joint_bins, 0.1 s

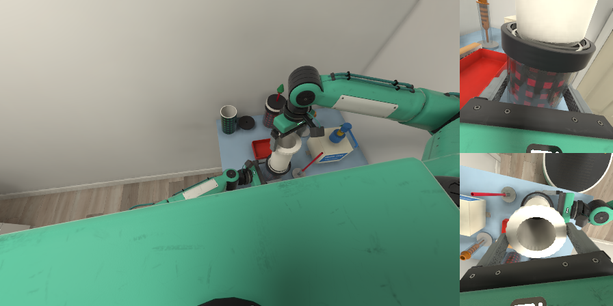R joints 59 60 -70 133 79 -100 -128, 384 -259 301, -11 -5 -99, -33 94 -1, 99. L joints 20 6 -75 76 122 -16 76, 368 -264 72, 9 -98 -18, -100 -9 0, 89. Torso joints 829. Base. Camera 117 -15 800, 45 -9 -89, -19 -98 0

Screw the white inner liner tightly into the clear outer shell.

127 128 128 128 127 129 128 207 128 128 128 128 128 128 128 184 128 128 128 128
